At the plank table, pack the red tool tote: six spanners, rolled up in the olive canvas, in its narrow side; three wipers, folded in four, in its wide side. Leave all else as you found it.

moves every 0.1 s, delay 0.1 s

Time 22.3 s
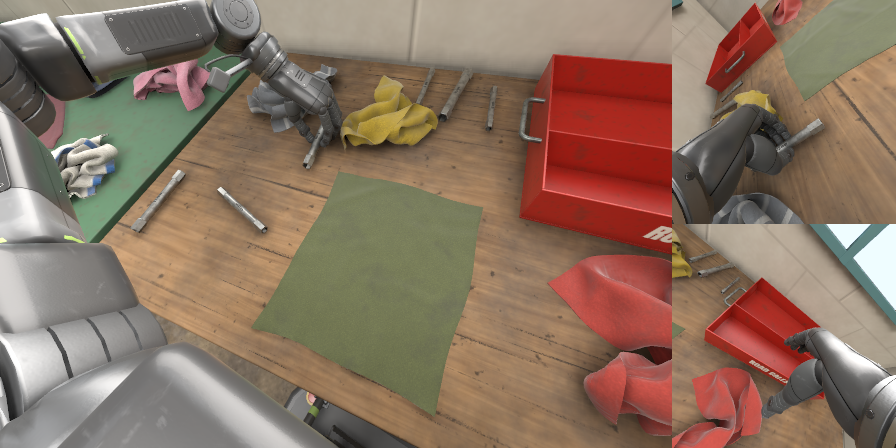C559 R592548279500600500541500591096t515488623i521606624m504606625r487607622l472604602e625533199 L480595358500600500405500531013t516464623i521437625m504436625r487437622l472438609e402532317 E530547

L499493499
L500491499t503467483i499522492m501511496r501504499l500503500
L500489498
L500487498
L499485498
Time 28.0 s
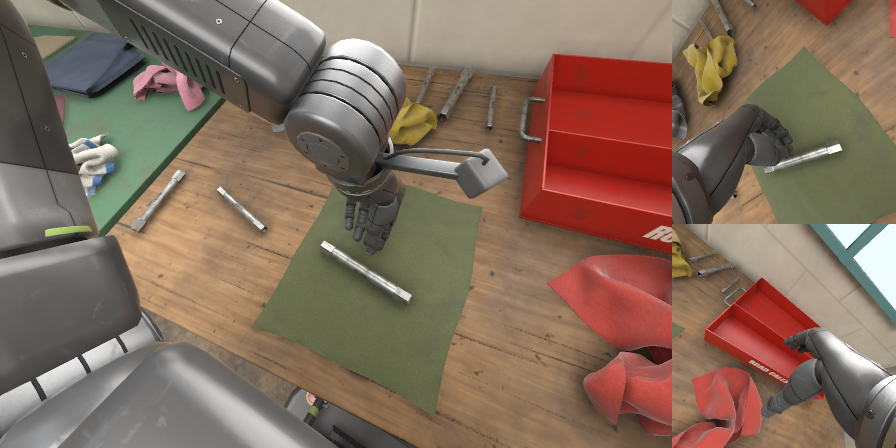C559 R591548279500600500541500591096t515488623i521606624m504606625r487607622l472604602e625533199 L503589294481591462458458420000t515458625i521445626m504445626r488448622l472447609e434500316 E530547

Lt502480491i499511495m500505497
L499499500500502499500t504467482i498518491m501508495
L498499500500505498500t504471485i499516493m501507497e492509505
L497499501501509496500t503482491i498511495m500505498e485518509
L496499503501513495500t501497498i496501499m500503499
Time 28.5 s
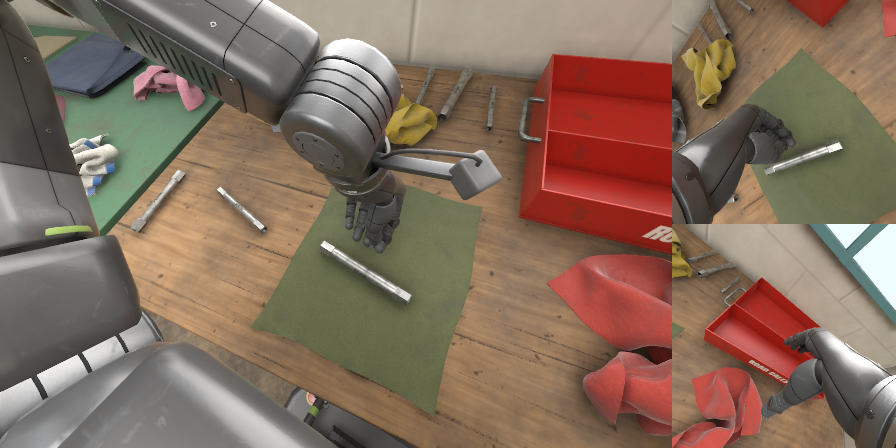C559 R591548279500600500541500591096t515488623i521606624m504606625r487607622l472604602e625533199 L503589294481591463454458422000t515446620i525452623m504447625r488449622l473447609e432501317 E530547

L496499503501516494500t500506502i497497501m500501500
L496499503501517494500t500508502i499497501m500500501
L495498503501518493500t500507502i500497502e474518501
L495498503501518493500i501498502e475520501
L495499503501518493500t500506501m500499500e477515498
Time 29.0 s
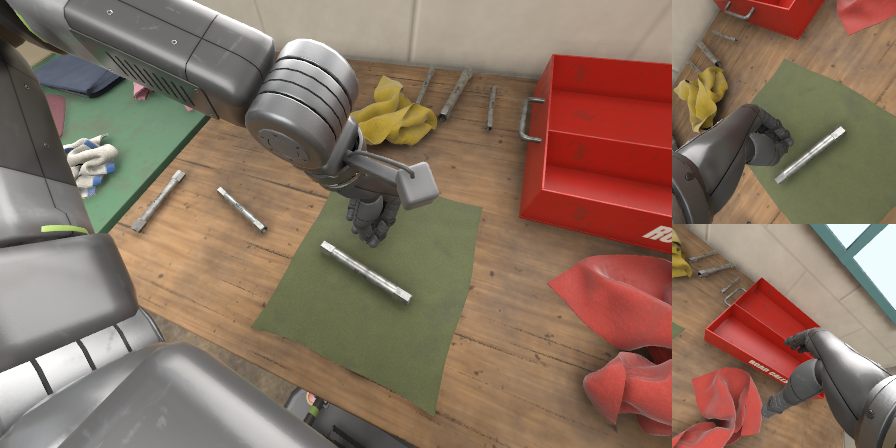C559 R591548279500600500541500591096t515488623i521606624m504606625r487607622l472604602e625533199 L501589297481594471428466439000t513449620i522449625m503448625r488449622l473447609e421510319 E530547

L496499503501517493500t499506501i501497501e479512496
L496498503500517493500t499506501m500498501
L496498503500518493500
L496498504501518493500
L495499504501518493500t498506501i501497501
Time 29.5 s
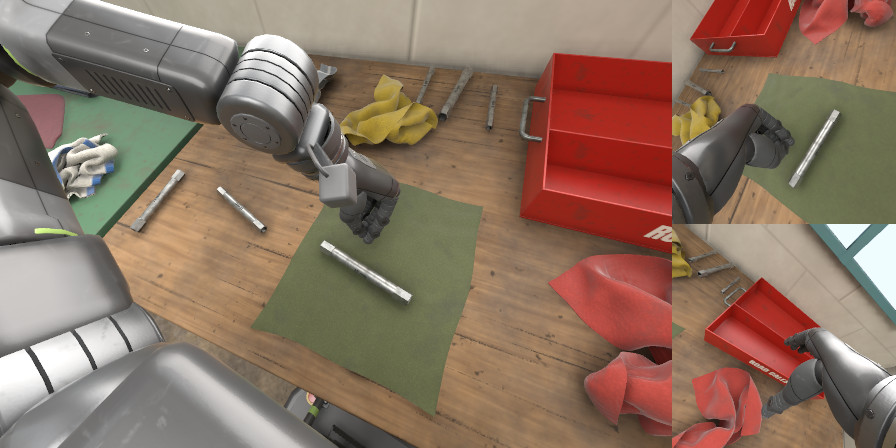C559 R591548278500600500541500591096t515488623i521606624m504606625r487607622l472604602e625533199 L499588299484596477409477465000t514451620i524447626m503448625r488449622l473447609e409518317 E530547

L495499503501518494500
L495499503501518494500i499500500
L496498503501517493500t500491496i498507497m500503498
L496498503501518493500t500507502i499502500m500501500
L495499503501518493500i499501500m500503500
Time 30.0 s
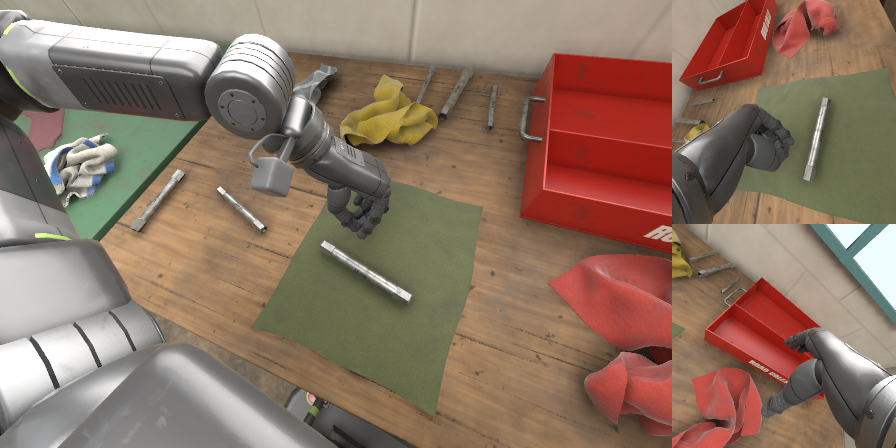C559 R591548278500600500541500591096t515488623i521606624m504606625r487607622l472604602e625533199 L497588301490598483401489495000t512453619i523448625m503447625r488449622l473447609e401526315 E530547

L495499504501518493500
L495501502501516494500t500504502i499501500
L494504500501513495500t501501501i500501500
L493509497500509497500t501500501
L492512494500505499500t501499501i500501500
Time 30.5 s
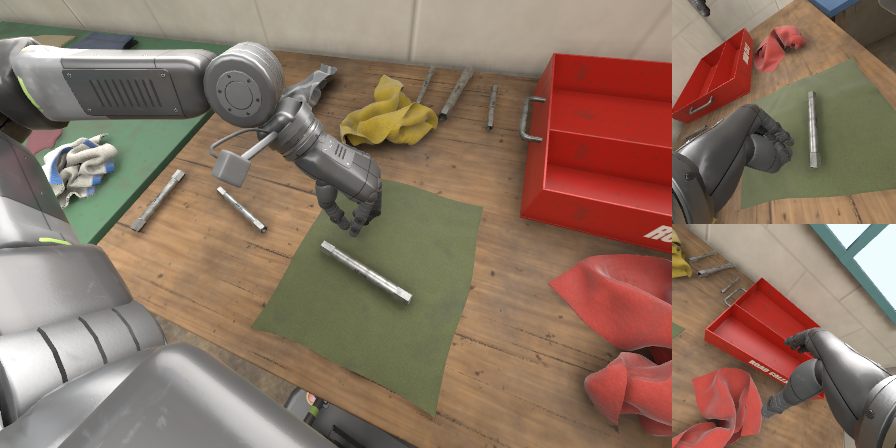C559 R591548278500600500541500591096t515488623i521606624m504606625r487607622l472604602e625533199 L495589302496599486403500523000t513463623i522448626m503449625r488449622l473447609e397532314 E530547

L491511491t501498501i499501500
L491508489t501497501
L492504489t501496500
L493501488t502495499i500502499m501501499
L493499487t503482493i499510496m501505498
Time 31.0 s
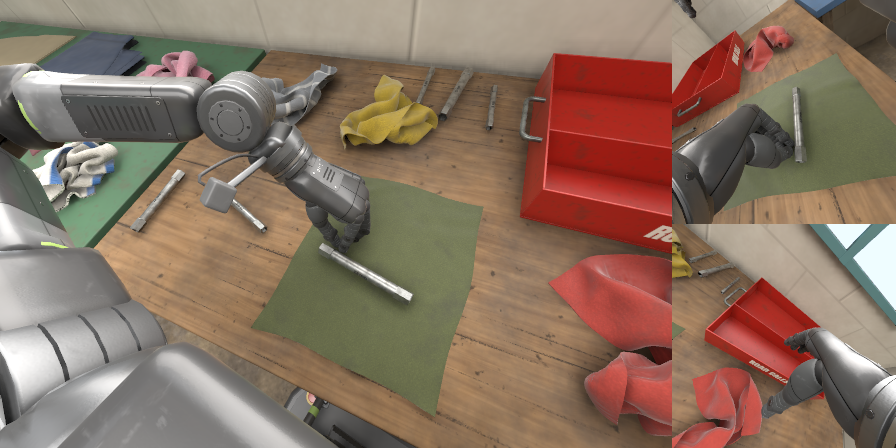C559 R591548278500600500541500591096t515488623i521606624m504606625r487607622l472604602e625533199 L491594298496599486403500526000t514460624i521449626m503449625r488449622l473447609e394536311 E530547

L494499490t505471486i498517492m501508496
L497499494t503481492i498512495m500505498
Lt502492496i499507497m500502498
Lt501502500i500502499m501500500
Li501502499m501500500
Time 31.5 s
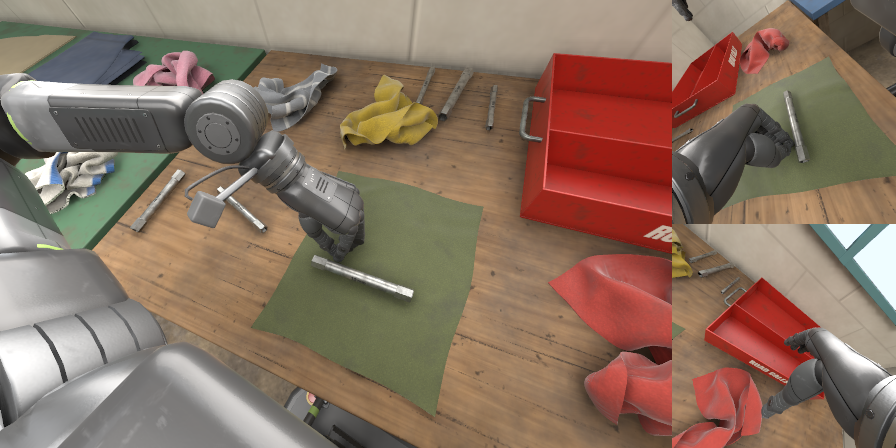C559 R591548279500600500541500591096t515488623i521606624m504606625r487607622l472604602e625533199 L489594295496599486403500526000t514456623i521449625m504450625r488449622l473447609e391537309 E530547

L499497500t501501499
L498493502
L497488507i500501500
L495483510
L492479513t500498500
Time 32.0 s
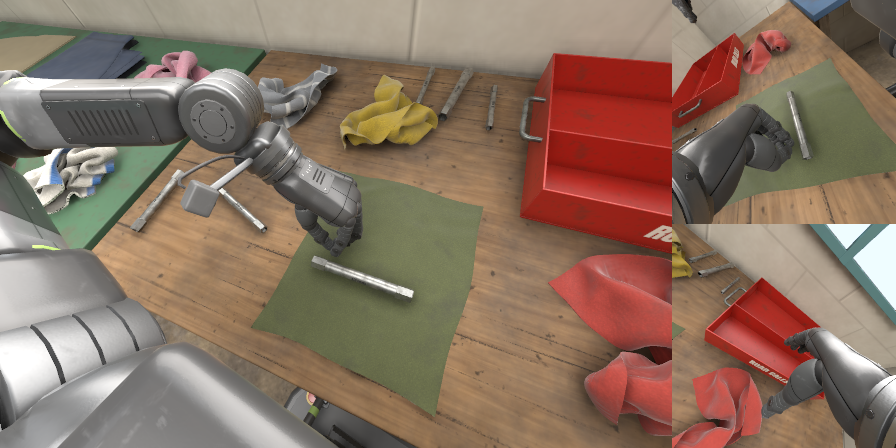C559 R591548278500600500541500591096t515488623i521606624m504606625r487607622l472604602e625533199 L488591297496599486403500526000t514459622i522449626m504450625r488449622l473447609e391537309 E530547

L488478514i500502499
L482480515t500499500i500501499m500499500r500499500l500499500
L477484514t500501500i499498500m499497500r500497500l500498500
L474487512t500507501i500490501m499491501r500492500l500494500
L472489511t500504501i500494500m500495500r500496500l500496500
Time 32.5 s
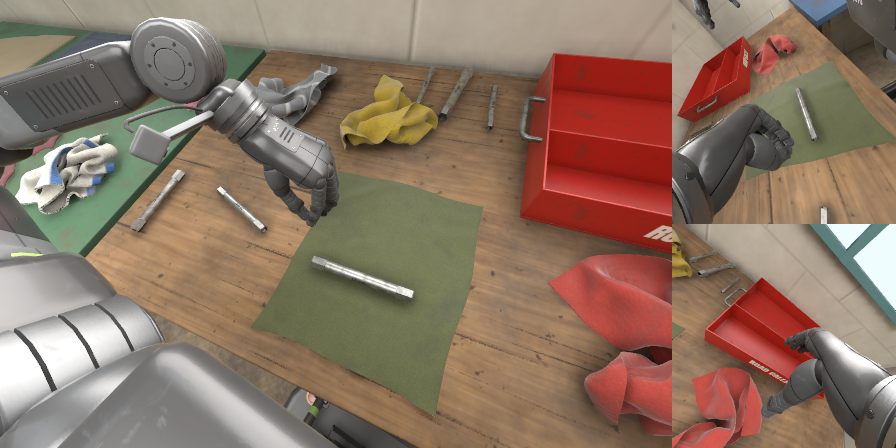C559 R591548278500600500541500591096t515488623i521606624m504606625r487607622l472604602e625533199 L480581304496599486403500526000t514460623i522448625m504448625r488447622l473446609e385540303 E530547

L470490511t501507501i500492500m500492500r500492500l500493500
L470491511t501501501i499498500m500498500r500498500l500497500
L470491511t501506501i499494500m500493500r500493500l500492500
L470491511t500501500i499499500m500499500r500499500l500498500
L469490511t500506500i500494500m500494500r500494500l500493500
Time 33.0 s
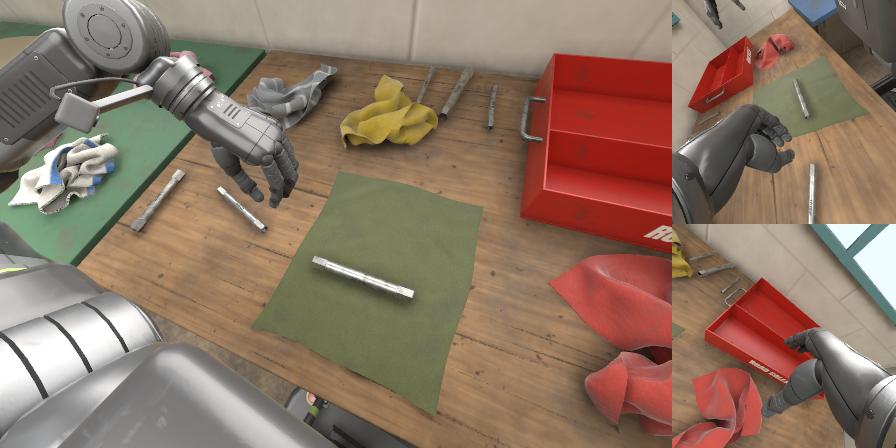C559 R592548279500600500541500591096t515488623i521606624m504606625r487607622l472604602e625533199 L464577311497599486403500526014t515467625i521439625m504439625r488438622l472436609e378549294 E530547

L469491511t500501500i500499500m500499500r500499500l500499500
L468493510501501500500t500506500i500495500m500494500r500494500l500494500
L466496510t500501500i500499500m500499500r500499500l500499500e494510487
L464499510502502500500t500506500i500494500m500494500r500494500l500495500e495511486
L462502509503503500500t500501500i500498500m500499500r500499500l501500500e495514485
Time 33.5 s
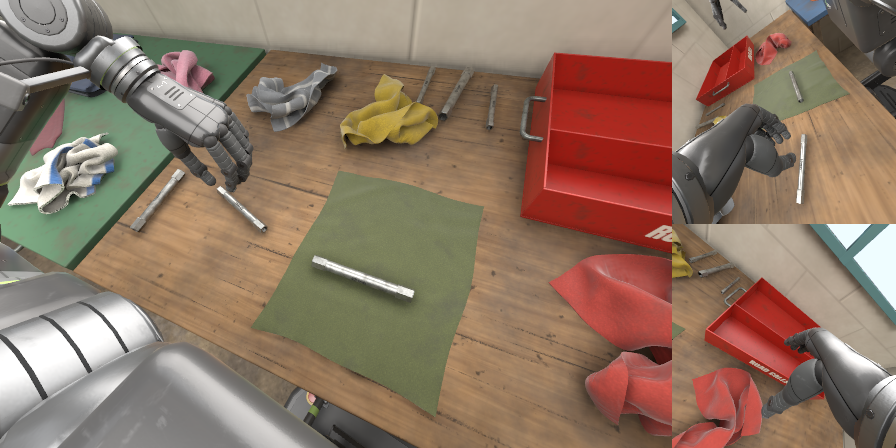C559 R591547278500600500541500591096t515488623i521606624m504606625r487607622l472604602e625533199 L447574317497599487404501527023t515472624i521434626m504434625r488434622l472431609e375557287 E530547

L462502508504503499500t500506500i500495500m500495500r500495500l500495500
L461504508503503500500t500501500i500498500m500498500r500498500l500499500
L461503508504503500500t500506500i500495500m500494500r500494500l500494500
L461503508504504500500t500501500i500498500m500498500r500498500l500499500
L461503508504504499500t500506500i500495500m500495500r500495500l500494500
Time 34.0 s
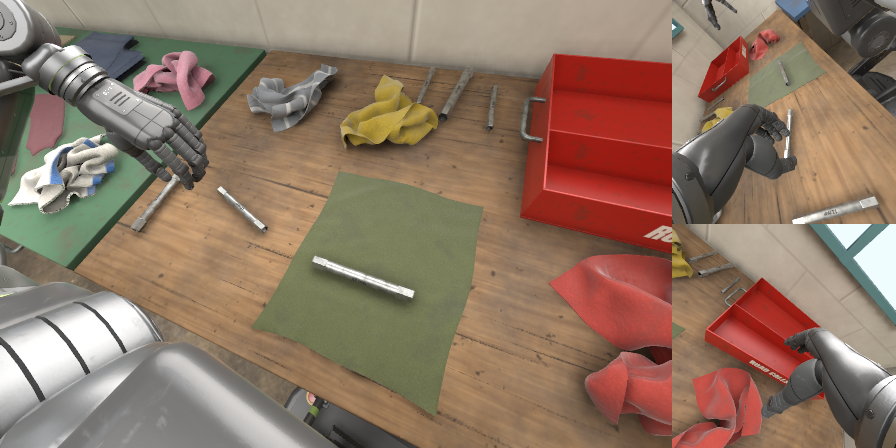C559 R592548279500600500541500591096t515488623i521606624m504606625r487607622l472604602e625533199 L427576322498600494405501532035t515478624i521428626m504427625r488427622l473426609e373565280 E530547

L461503508503503499500t501501500i500499500m500499500r500499500l500499500e497500491
L464503508503503500500t501506500i500495500m500495500r500495500l500494500e495493490
L469503507503503500500t500501500i500499500m500499500r500499500l500499500e494487490
L477502505503502500500t500506500i500495500m500495500r500495500l500494500e496489494
L485500503t500508500i500492500m500492500r500492500l501495500e497492495
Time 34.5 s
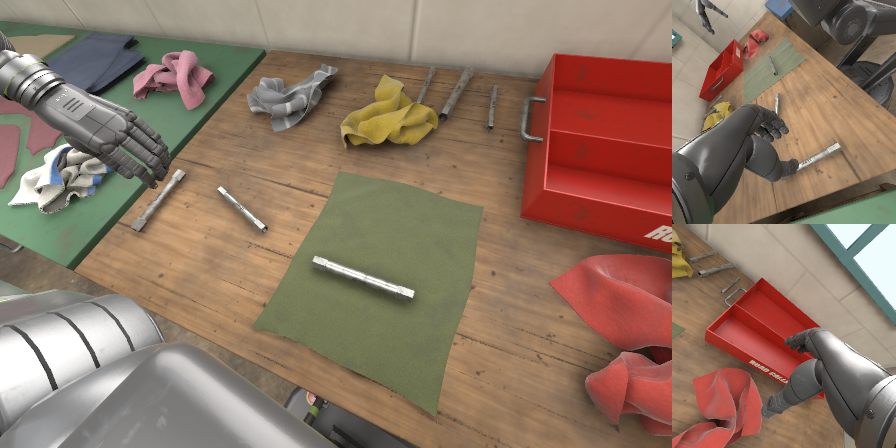C559 R592548279500600500541500591096t515488623i521606624m504606625r487607622l472604602e625533199 L408578327500600499407501537044t515482624i521424626m504423625r488423622l472421609e371565275 E530547

L492499501t500508500m500493500e498494497
L497499500l500496500e499497499
hold
hold
hold
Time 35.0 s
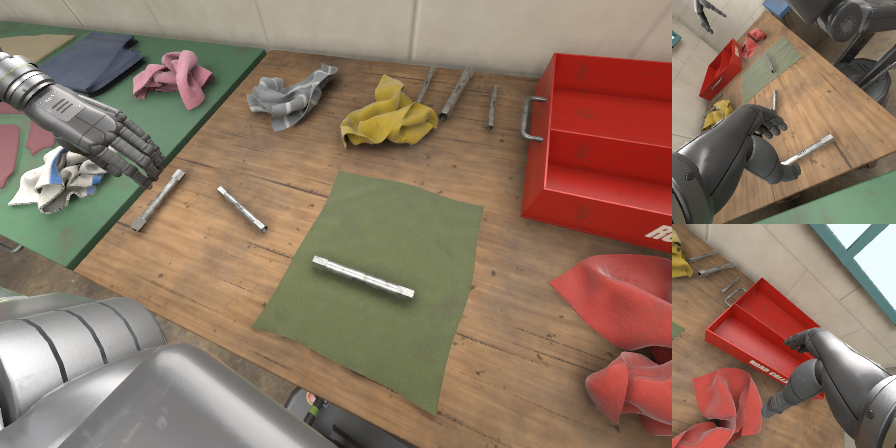C559 R592547279500600500541500591096t515488623i521606624m504606625r487607622l472604602e625533199 L405578328500600500407500537060t515491624i521416626m504416625r488415622l473414609e370562273 E530547

hold
hold
L502499499
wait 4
Lt500503500i499496500m500507498r500503499
Lt500510501i497488501m501526486r500519493l501510500
Lt500517500i495484500m502536467r501541472l504534492
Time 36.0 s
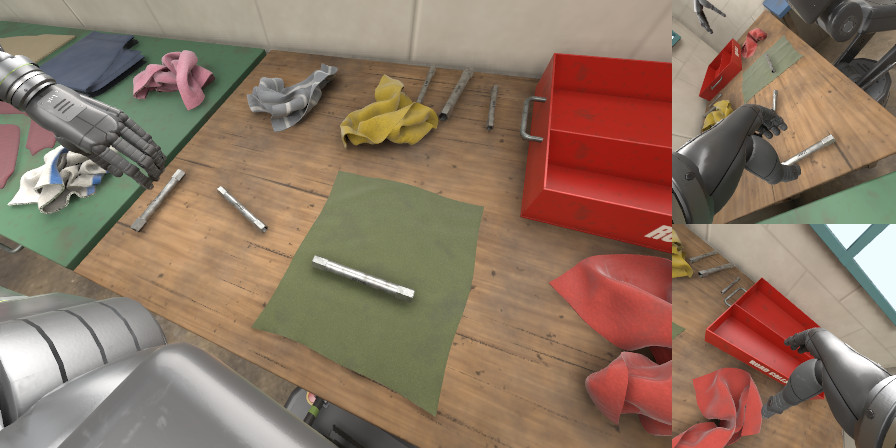C559 R592547279500600500541500591096t515488623i521606624m504606625r487607622l472604602e625533199 L405578328500600500407500537060t515491624i521415626m504417625r488416622l473414610e370562273 E530547

Lt500517498i495484497m502528459r502539455l507547467
Lm502514466r501522455l505533454
Lt500505498r500504476l501511463
Li500499500m500502493r501500490l500500485
Lr501499497l501500497
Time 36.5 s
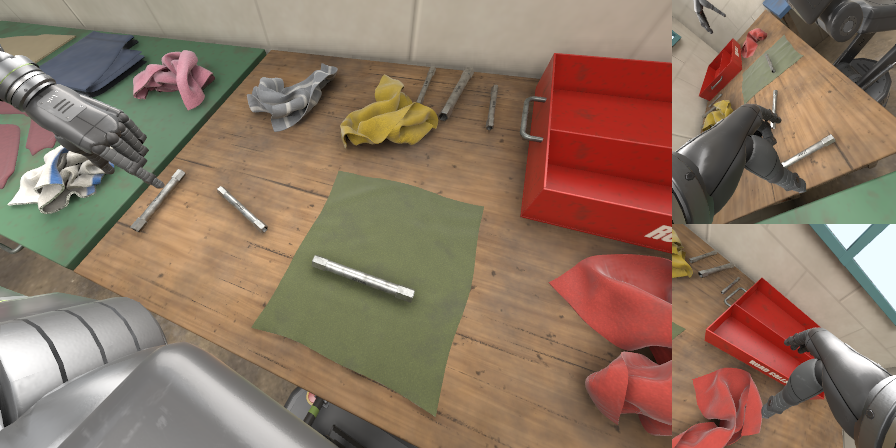C559 R592547279500600500541500591096t515488623i521606624m504606625r487607622l472604602e625533199 L405578328500600500407500537071t515511623i515394623m506456577r489460570l478462566e370562273 E530547

Lt500501500m500500499r501500498l501500498
Lr500500498
Ll500500498
Ll500500498
Lt500499500
L501499499l500499499
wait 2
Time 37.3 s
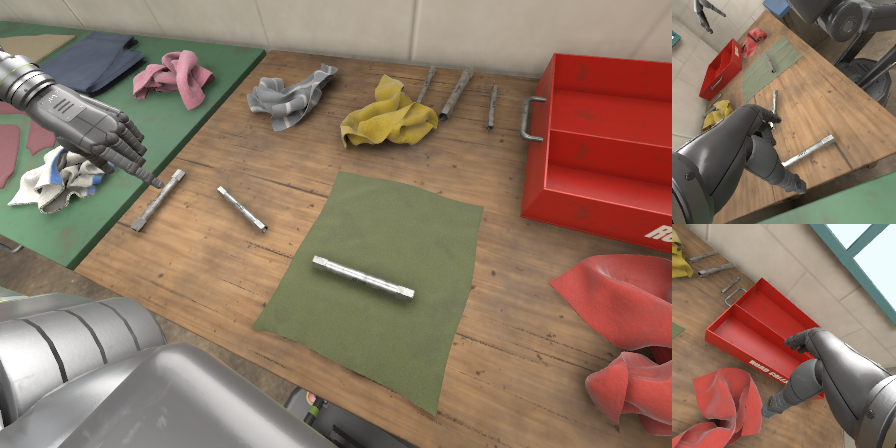C559 R592547279500600500541500591096t515488623i521606624m504606625r487607622l472604602e625533199 L406578328500600500407500537071t515512623i515395624m506457575r490460566l478461560e370562273 E530547

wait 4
Lt500498501i500502501
L500500499
L501502499t500496501i500503501
L501503499t500497501i500503501
L500503499t500495501i500505501
L500503499t500492502i500507502m500500499
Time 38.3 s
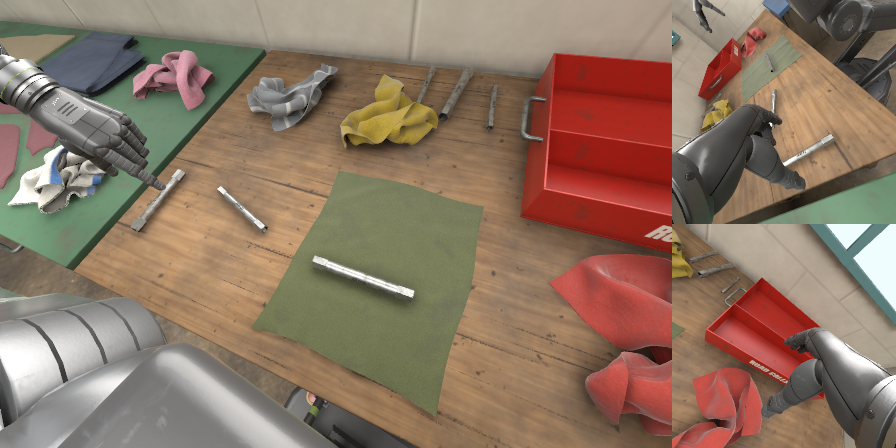C559 R592547279500600500541500591096t515488623i521606624m504606625r487607622l472604602e625533199 L406580328500600500407500537065t515508624i515398625m506457575r490460566l478461560e370562273 E530547

L501503499t500499500i499500500
L501502499t500497499i500503499
L500502499t500493501i500509501m500500499r500500499l501500499
L500503499t500502500i500498500m499500500r501500500l501500500
L501503499t500498499i500500499m500500501r500500501
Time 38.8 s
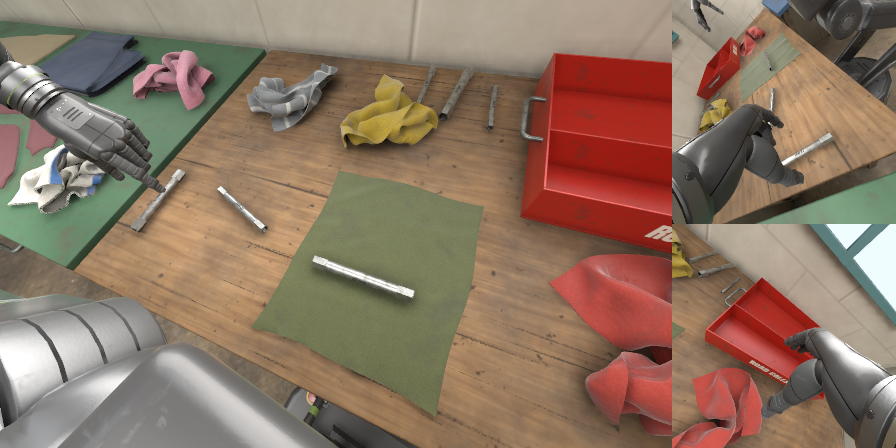C559 R592547279500600500541500591096t515488623i521606624m504606625r487607622l472604602e625533199 L405582328500600500407500537053t515500625i515407626m506456573r490460565l479461559e370563272 E530547

L501503499t500500499m500500501r500500501
L500503499t500495499i500506499
L500503499i500504499
L501502499t500496497i500505495
L501502499t500495494i500506493
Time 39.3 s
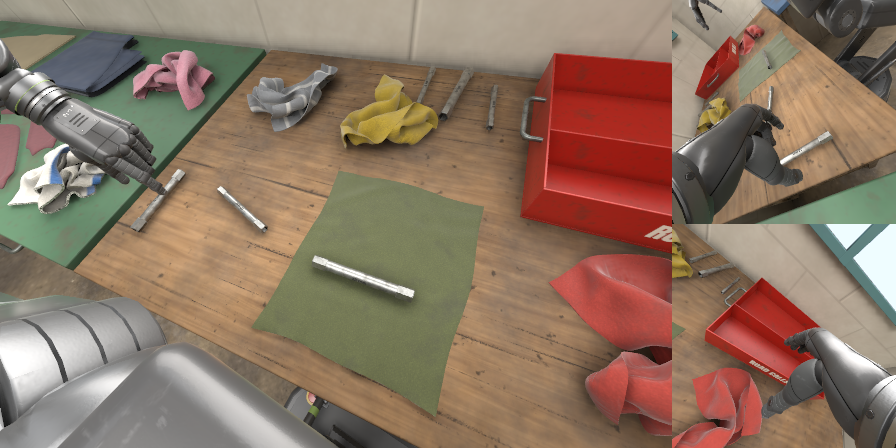C559 R592547279500600500541500591096t515488623i521606624m504606625r487607622l472604602e625533199 L405584328500600500407500537049t515497624i515410625m506457574r490460566l479461560e370563272 E530547

L501503499t500495493i500505492
L500503499t500497494i500504492
L500503499t500495491i500504493
L500503499t500494491i500504492
L501503499t501494492i501504494
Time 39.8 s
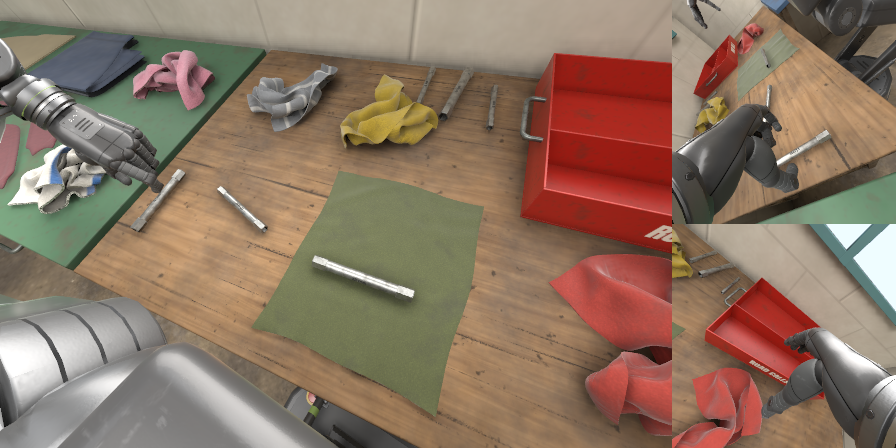C559 R592547279500600500541500591096t515488623i521606624m504606625r487607622l472604602e625533199 L405586327500600500407500537036t515489613i515419612m506456574r490460566l479461560e370564271 E530547

L501503499t501495496i501504497
L501502499t500496499i501504498m500500499r500500499l500500499
L500502499t500500499i500501500m501500500r499500500l500501500
L500503499t500496499i500505500m500500501r499500500l500501500
L500503499t501496499m500500501r500500501l500500501
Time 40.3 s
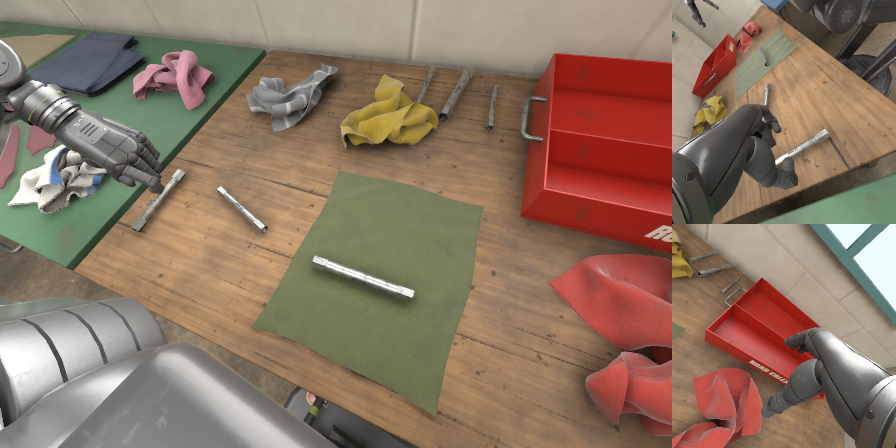C559 R592547279500600500541500591096t515488623i521606624m504606625r487607622l472604602e625533199 L405588327500600500407500537027t516483607i516424607m507456574r490460566l479461560e370564270 E530547

L501502499i501505500
L501502500t501497500i501504500
L501502500l500500499
Lt500498500i500501500
Li500501500m500500499
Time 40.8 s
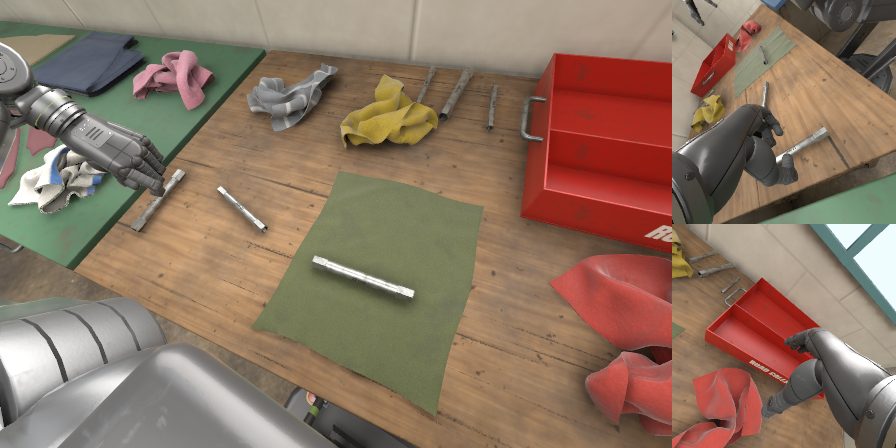C559 R592547279500600500541500591096t515488623i521606624m504606625r487607622l472604602e625533199 L406590328500600500407500537018t517477606i517431607m506457575r490460567l478461560e370565270 E530547

Lt500497499i500505499m500500498r500500498l501500499
Lt500498500i500501500m500500499r500500499l501500500
L500499499t500497499i500503499
Lt500499501i499498501m500500501r500500501l500500501
Li500498501
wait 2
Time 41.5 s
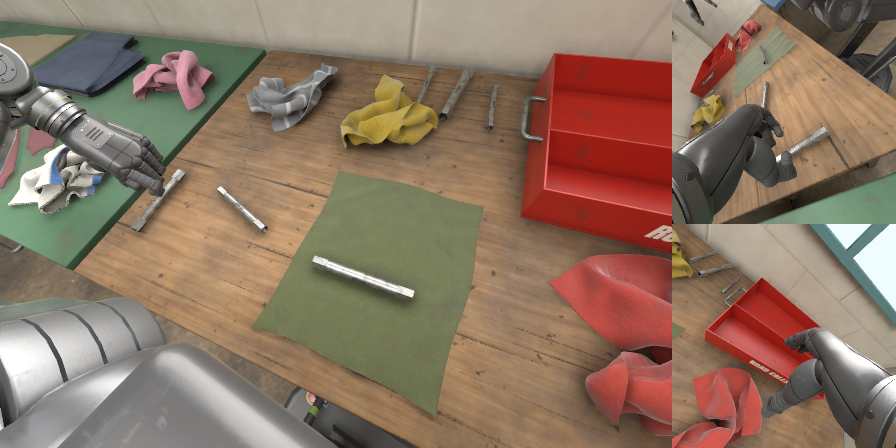C559 R592547279500600500541500591096t515488623i521606624m504606625r487607622l472604602e625533199 L406590328500600500407500537014t517474607i517433608m506457574r490460566l479461560e370565270 E530547

L501502499
L500505499
L500509500
L500512500
L500514500
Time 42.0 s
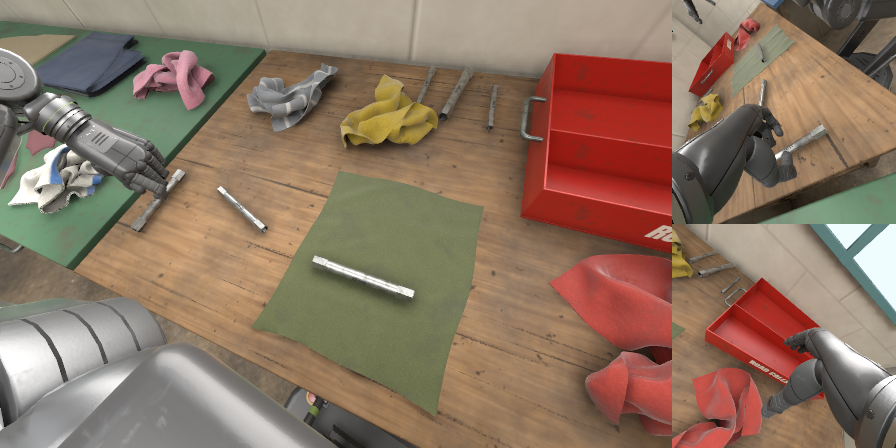C559 R592547279500600500541500591096t515488623i521606624m504606625r487607622l472604602e625533199 L405593328500600500407500537015t517474607i517432608m506457574r490460566l479461560e370565269 E530547

L500512500
L500509499
L500506499
L500504499e499496499
L501502500e499496499
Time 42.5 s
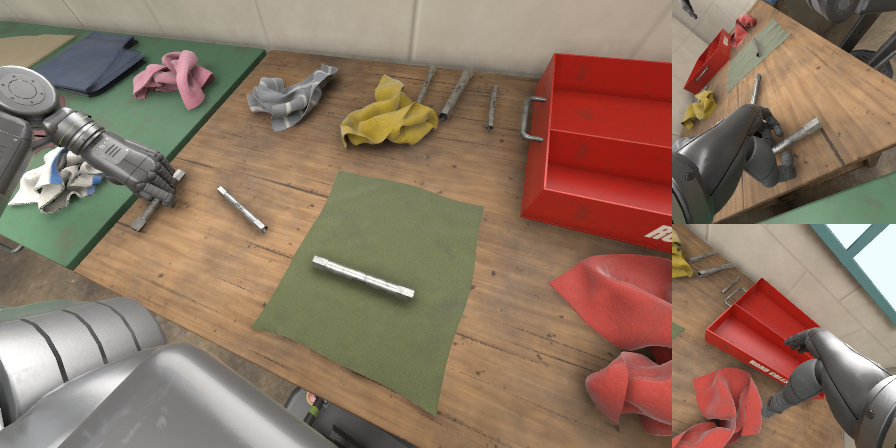C559 R592547279500600500541500591096t515488623i521606624m504606625r487607622l472604602e625533199 L405599328500600500407500537015t517474607i517432608m506457574r490460566l479461560e370566268 E530547

L501500500
hold
Lt500500499
Li499500500
hold
Lt500495500i500505500
Lt501496500
Lt501496500
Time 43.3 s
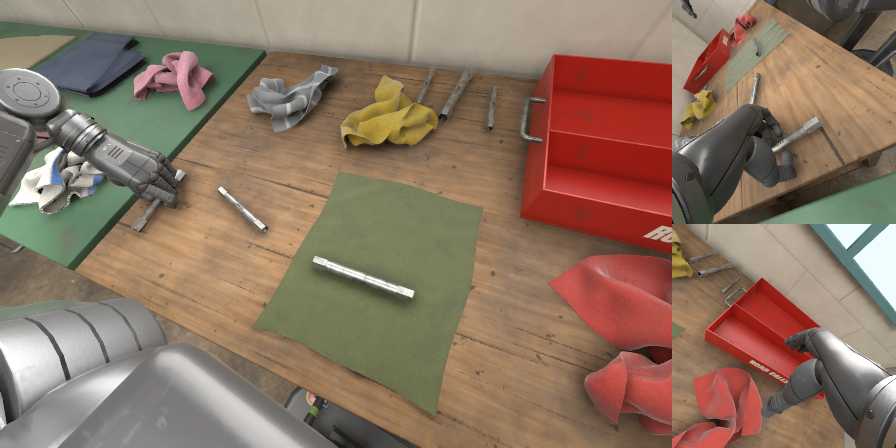C559 R592548279500600500541500591096t515488623i521606624m504606625r487607622l472604602e625533199 L405600328500600500407500537013t517473606i517433607m506457574r490460566l479461560e370566268 E530547

Li500505500
Lt500498500
Lt500498500i501504500
Lt500501500i500501500
L500500499t500499499i500502499m500500499r500500498l500500499
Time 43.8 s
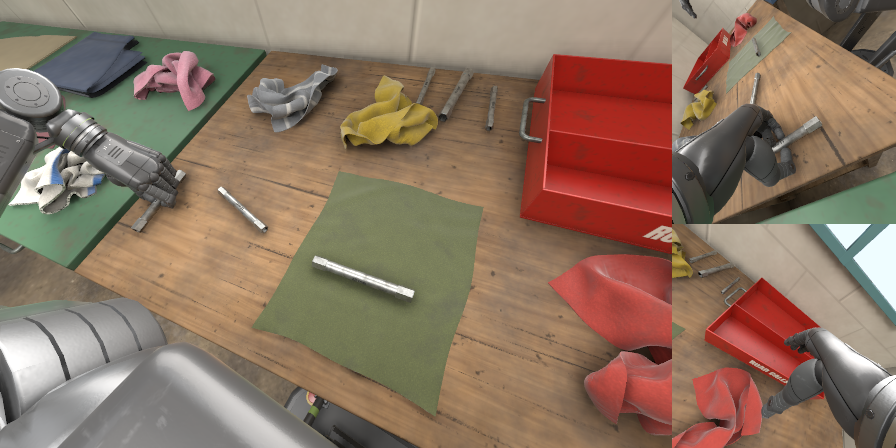C559 R592548279500600500541500591096t515488623i521606624m504606625r487607622l472604602e625533199 L405600328500600500407500537006t518469606i518439608m506457574r490460566l479461560e370566268 E530547

Lt501496498i501504498m500500497r500500497l501500497
Lt501495498i501505498r500500497
Lt500494498i501506498m500500497r500500497l501499497
Lm500500497r500500497l501500497
Li501506498m500500497r500500497l500500498
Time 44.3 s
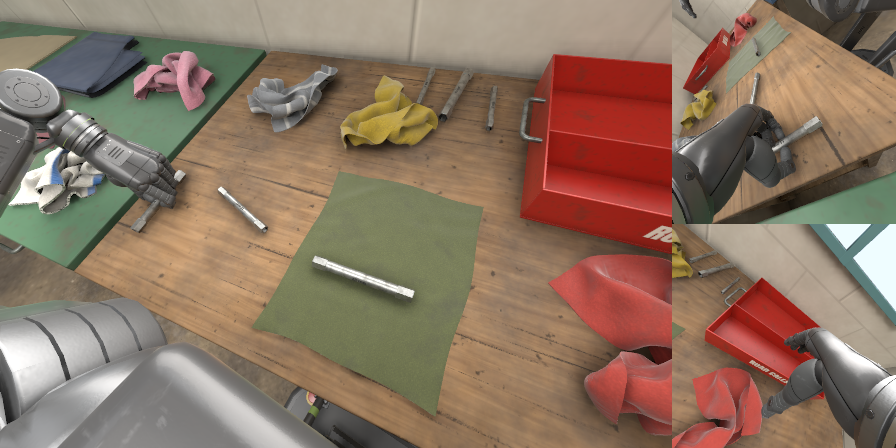C559 R592548279500600500541500591096t515488623i521606624m504606625r487607622l472604602e625533199 L405600328500600500407500537004t518468606i518440607m506456571r490460563l479461557e370566268 E530547

Lm500500497r500500497l500500498
Lt501495498m500500497r500500497l500500498
hold
L500498499t501494497i501506498m500500497r500499498l500499498
L500497499
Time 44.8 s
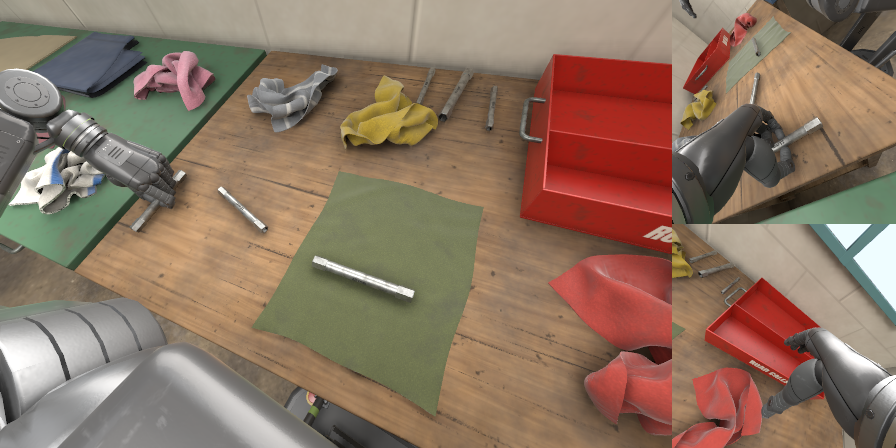C559 R592548279500600500541500591096t515488623i521606624m504606625r487607622l472604602e625533199 L405600328500600500407500537003t518467606i519441607m506456566r490460559l479461553e370566268 E530547

L501495499
L501492499m500499498r499499499l500499499
L501489499
L502487499
L504484500r500499499l500499500
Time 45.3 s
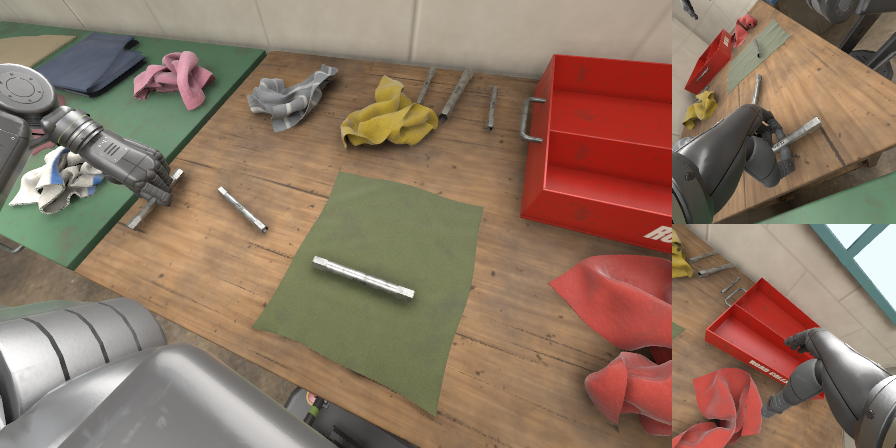C559 R592548279500600500541500591096t515488623i521606624m504606625r487607622l472604602e625533199 L405598328500600500407500537003t518467606i519441608m506456563r490459557l478459551e370566268 E530547

L505482500
L505482499
L505483499
L505487499
L503491499
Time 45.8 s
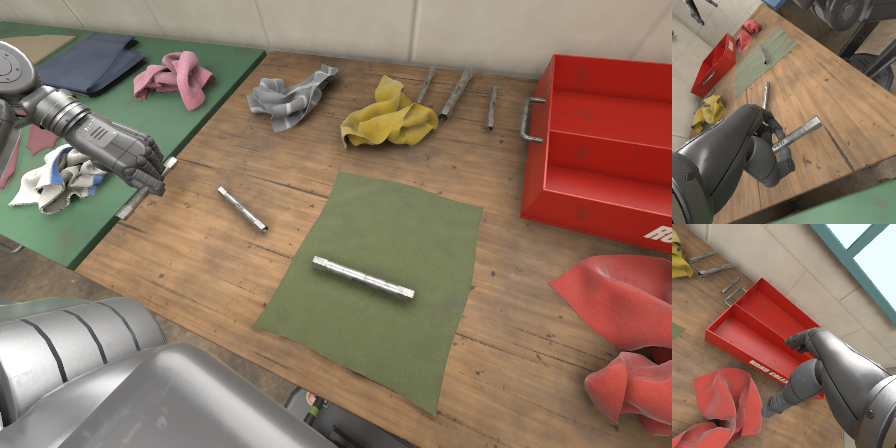C559 R592548279500600500541500591096t515488623i521606624m504606625r487607622l472604602e625533199 L407590328500600500407500537003t518467606i519441608m506455563r490458556l478458551e370565271 E530547

L502495499500501500500
hold
hold
hold
L504498499500498501500
L510497498500496501500
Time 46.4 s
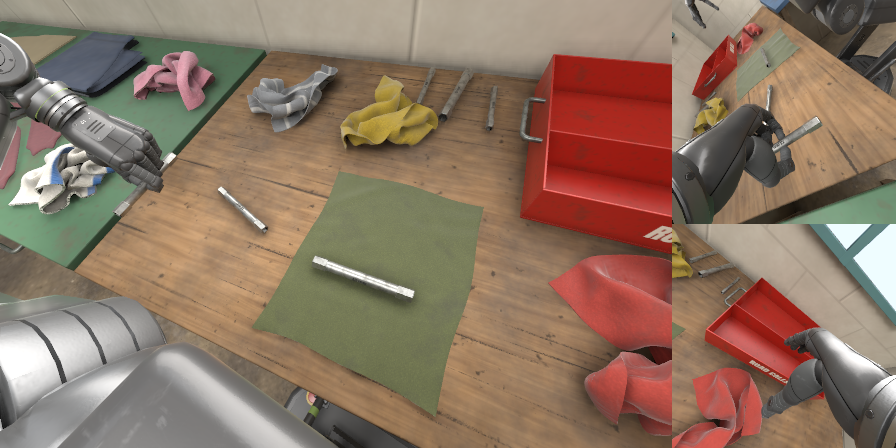C559 R592548279500600500541500591096t515488623i521606624m504606625r487607622l472604602e625533199 L408588328500600500408500538003t518467606i519441608m506455563r490458556l478458551e370564272 E530547

L518496497500493502500
L525494497500490504500
L532493498500488505500
L537493498500486505500e500494505
L538493497500486505500e500491507
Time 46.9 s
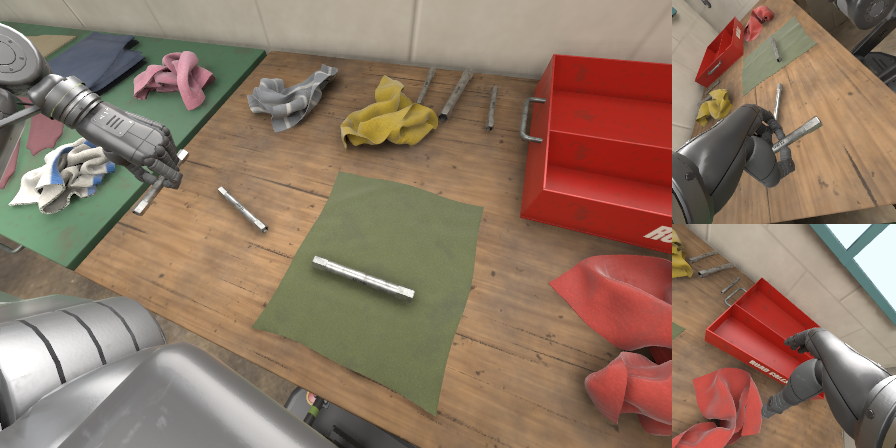C559 R592548279500600500541500591096t515488623i521606624m504606625r487607622l472604602e625533199 L418586327494600499403495525003t518467606i519441608m506455563r490458556l478458551e370564272 E530547

L538493497500485505500e501490510
L539493497500485505500
L539492497500485505500
L538493497500485505500
L538493497500485505500
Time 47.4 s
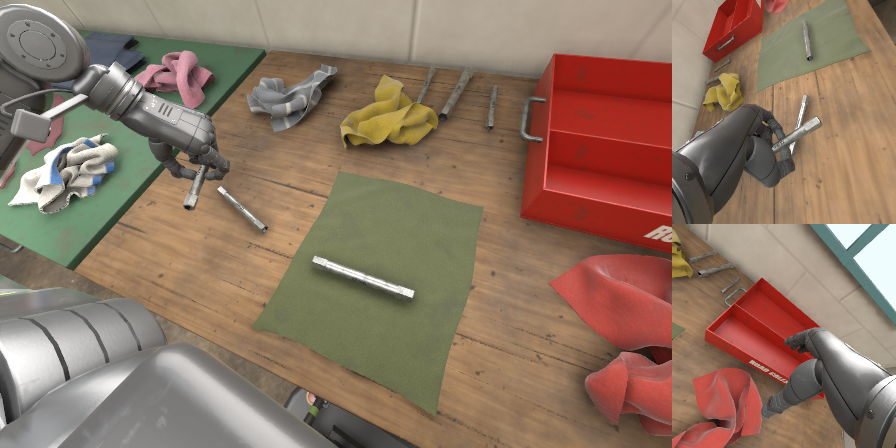C559 R592548279500600500541500591096t515488623i521606624m504606625r487607622l472604602e625533199 L438583326485599496401485499003t518467606i519441608m506455563r490458556l478458551e371558279 E530547

L539493497500485505500
L538493497500485505500
L538493497500485505500
L537493496500485505500
L535495493500485504500
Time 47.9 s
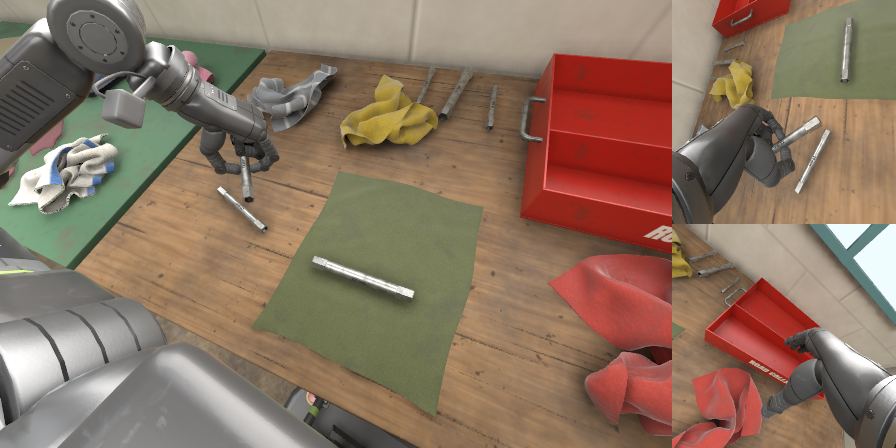C559 R592548279500600500541500591096t515488623i521606624m504606625r487607622l472604602e625533199 L457580325477597491407475473003t518467606i519441608m506455563r490458556l478458551e378548294 E530547

L532497490499485504500
L529500485498485503500
L527502482498484503500e523484523
L525504479498484503500e524487522
L524505478497484502500
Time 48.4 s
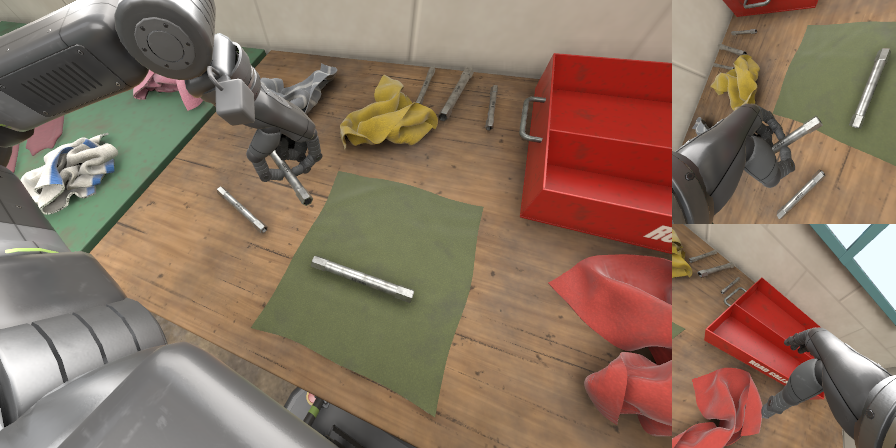C559 R591548279500600500541500591096t515488623i521606624m504606625r487607622l472604602e625533199 L473579318473595482420467450003t518467606i519441608m506455563r490458556l478458551e389537308 E530547

L524504478497485502500
L523505477497485502500
L523505478497484502500
L523505478497484503500e535483518
L523504478497485503500e540485517
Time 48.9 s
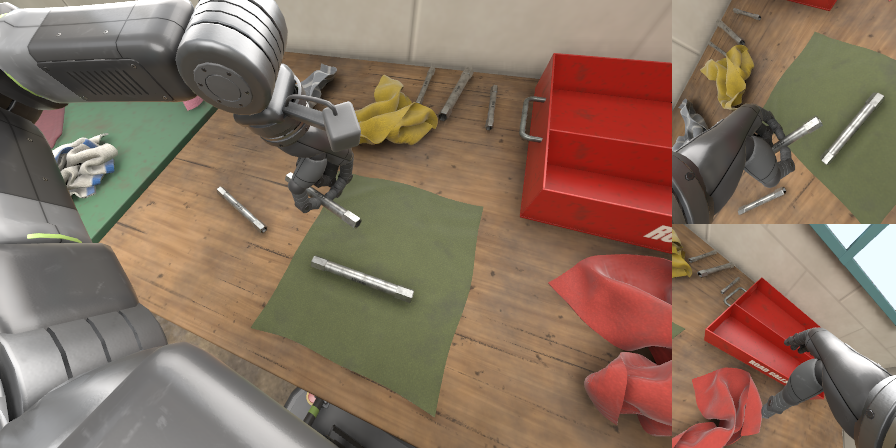C559 R591548278500600500541500591096t515488623i521606624m504606625r487607622l472604602e625533199 L486582307475592470438461432003t518467606i519441608m506455563r490458556l478458551e404529318 E530547

L523505477498485502500e539486515
L520507479498486502500e535487512
L516509480498489502500e532491510
L511511482498492501500
L506513484499495500500
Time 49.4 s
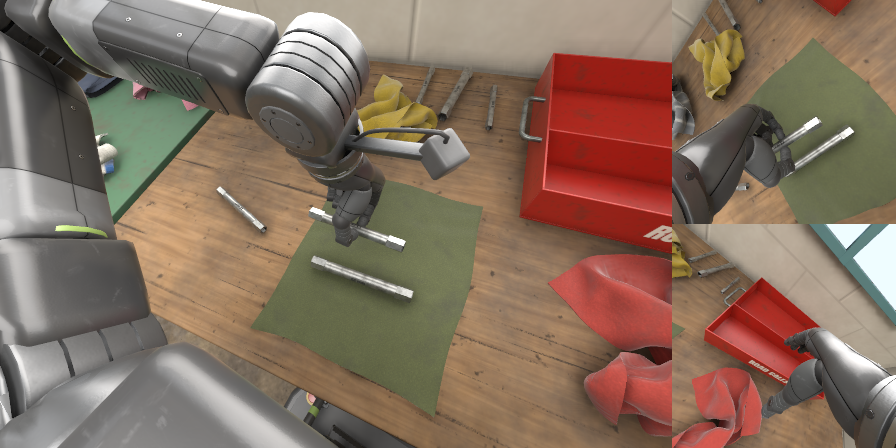C559 R591548278500600500541500591096t515488623i521606624m504606625r487607622l472604602e625533199 L497586295479590461459455421003t518467606i519441608m506455563r490458556l478458551e423522325 E530547

L502513487
L500512490
L498509493
L498506495
hold
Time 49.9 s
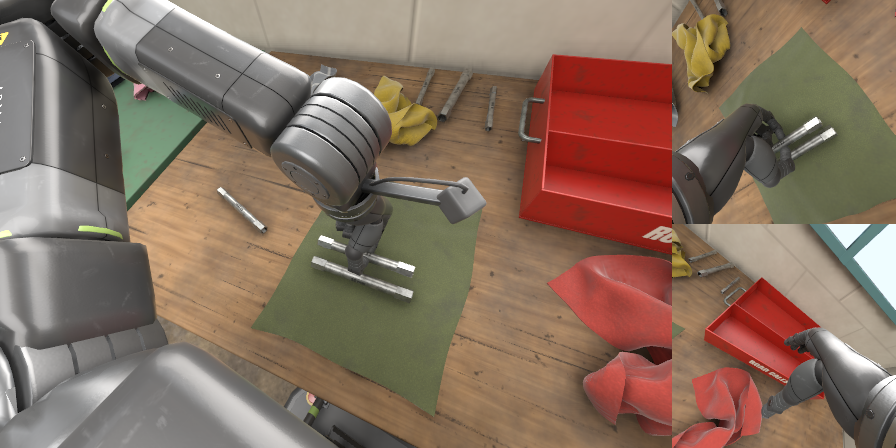C559 R591548279500600500541500591096t515488623i521606624m504606625r487607622l472604602e625533199 L499593289481589459462455419003t518467606i519441608m506455563r490458556l478458551e431522327 E530547

hold
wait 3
L499499500
L498499500
hold
hold
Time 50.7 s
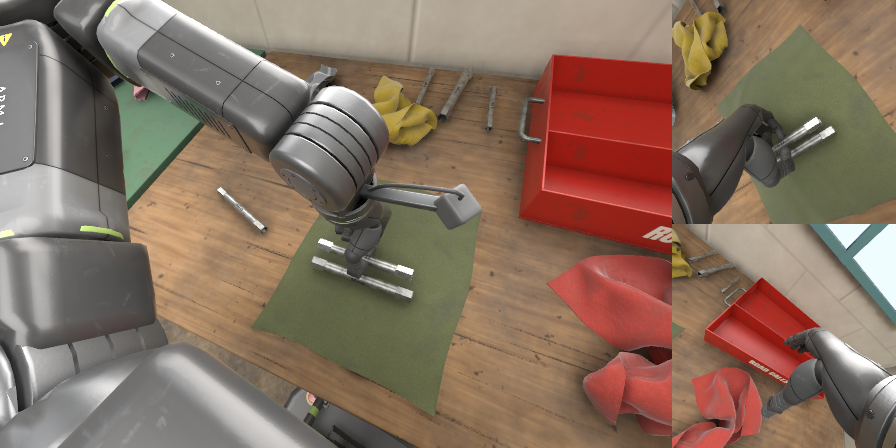C559 R591548279500600500541500591096t515488623i521606624m504606625r487607622l472604602e625533199 L498594289481589459462455419003t518467606i519441608m506455563r490458556l478458551e431523327 E530547

hold
L500500500
L500502500
L499505499
L499506499
L499505499
L499503499t501496498i500505498r500499500
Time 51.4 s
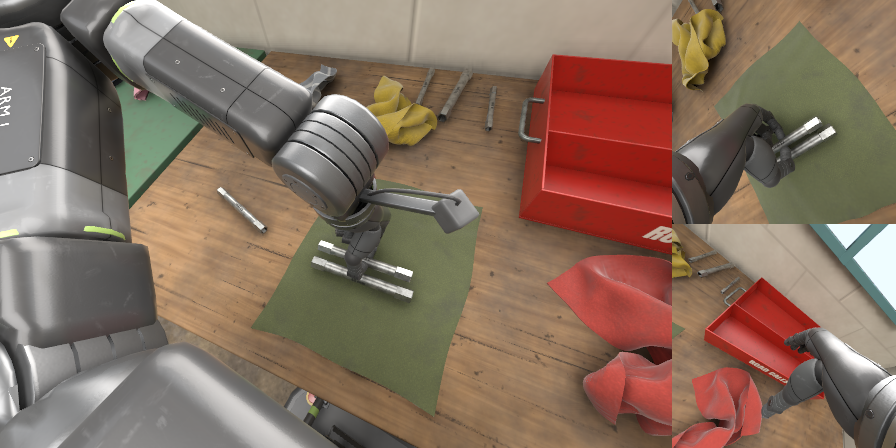C559 R591548279500600500541500591096t515488623i521606624m504606625r487607622l472604602e625533199 L498596289481589459462455419003t518467606i519441608m506455563r490458556l478458551e431523327 E530547

L499501499t500499499i500502499
Lt500501500i500499500r500501500
Li500498500r500501500
Lt500502500i500498500
Lt500503500i500497500
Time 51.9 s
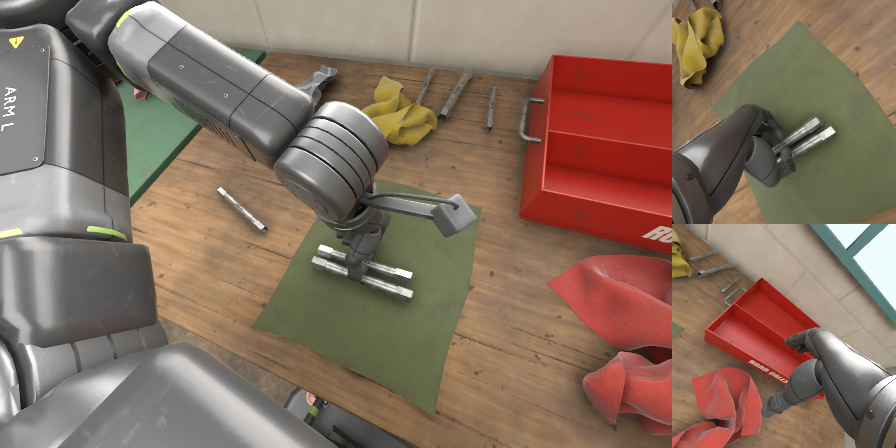C558 R592548279500600500541500591096t515488623i521606624m504606625r487607622l472604602e625533199 L498597289481589459462455419005t518468607i518441607m506455563r490458556l478458551e431524328 E530547

Lt499505501i499493501m500500502r500500501l500501501
Lt499503500i499492501m500501506r500502503l500500503
Li498492501r500501506l500501504
Li499493501m500500506r500501504
Li499493502m500500506r500500503l501503504
